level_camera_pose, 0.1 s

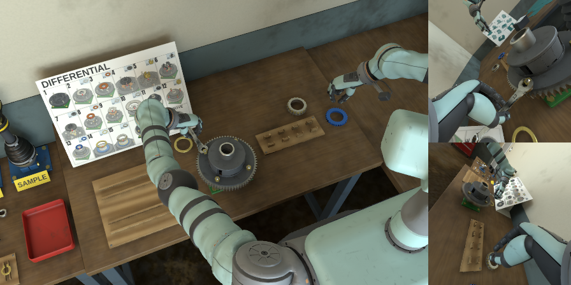R 346 976 741, 0 100 0, -97 0 23, 0, tips 12 30 105, 13 48 106, 5 37 63. L -80 1089 698, 9 99 5, -87 10 -48, 10, tips 13 -28 104, 17 -50 105, 3 -51 105. Base. Camera 1180, -1 85 52, 100 1 0
R587744435500600500403500523000t500500500i500500500m500500500 L480772425509599505413510452010t500500500i500500500m500500500 B500500500

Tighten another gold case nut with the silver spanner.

Rt500501500 L479772425509599505413510452000t501493498i500506498m500502499
